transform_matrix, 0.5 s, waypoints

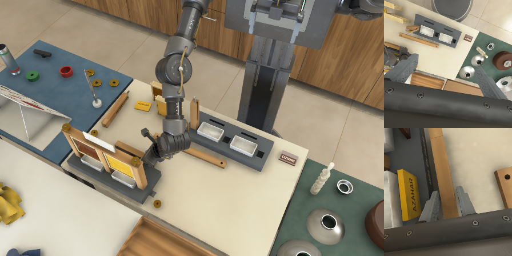R 548 -346 29, -7 -57 -82, -99 11 1, 34. L 316 19 579, 0 0 -100, 0 100 0, 110. Base. Camera 1123 95 1210, -54 -22 -82, -36 93 -1
right matrix: -0.090 -0.994 -0.069 0.548 -0.814 0.113 -0.569 -0.346 0.573 0.005 -0.819 0.029; gripper: 0.034
left matrix: -1.000 -0.001 0.000 0.316 -0.001 1.000 0.000 0.019 0.000 0.000 -1.000 0.579; gripper: 0.110
base: 0.000 0.000 0.000

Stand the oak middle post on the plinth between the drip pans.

right matrix: -0.092 -0.993 -0.067 0.548 -0.810 0.114 -0.576 -0.346 0.580 0.001 -0.815 0.030; gripper: 0.000
left matrix: -1.000 -0.001 0.000 0.316 -0.001 1.000 0.000 0.020 0.000 0.000 -1.000 0.579
